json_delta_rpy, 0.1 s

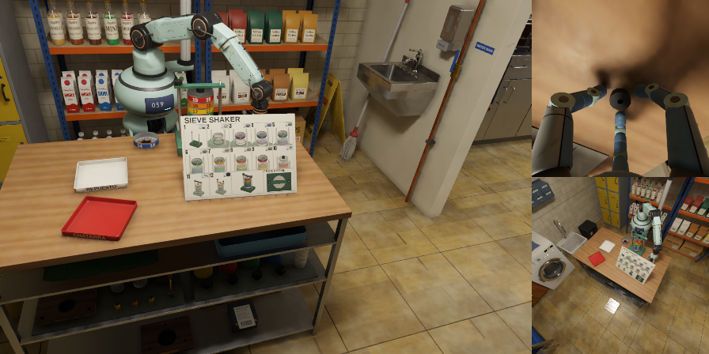R 563 267 20, -1 0 -100, 25 97 -1, 46, tips 0 -31 147, 27 16 147, -27 16 146. Base. Camera 1791 -581 879, -66 49 -57, 55 83 8

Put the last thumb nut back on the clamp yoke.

{"arm": {"grip": 0.28, "thumb": {"thumb_x": 0.0, "thumb_y": 3.0, "thumb_z": 0.0}, "index": {"index_x": -3.9, "index_y": -2.0, "index_z": 0.0}, "middle": {"middle_x": 4.3, "middle_y": -2.6, "middle_z": 0.0}}}
